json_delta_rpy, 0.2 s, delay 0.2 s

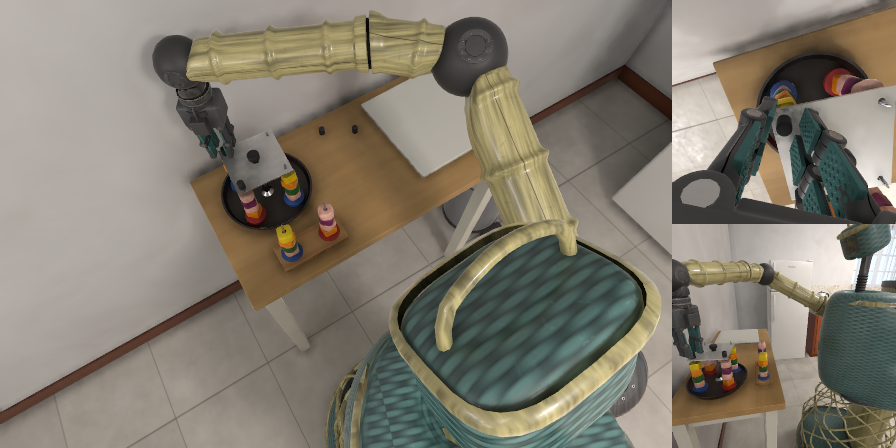R 658 333 176, 0 -1 -100, -22 -98 1, 26. Base. Camera 50 148 905, 44 -3 -90, -19 -98 -6

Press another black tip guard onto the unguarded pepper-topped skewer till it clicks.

{"arm": {"position": {"x": 14.5, "y": -43.4, "z": 6.1}}}
